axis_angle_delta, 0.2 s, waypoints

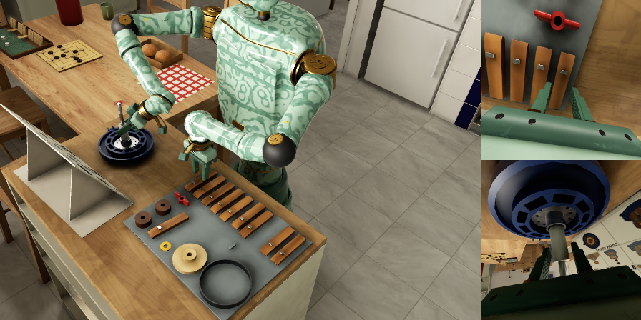R 466 -264 98, 45 -60 -66, 79 61 -1, 40. L 379 60 49, 0 0 -100, 2 -100 0, 38. Base. Camera 1035 870 1033, -54 -52 -66, -71 70 4

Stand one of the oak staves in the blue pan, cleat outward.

right position: 0.0 0.0 0.0; rotation: 0.43 -0.89 0.14 0.1
left position: 0.0 0.0 -0.6; rotation: 0.00 0.03 -1.00 1.0
base: 0.0 0.0 0.0
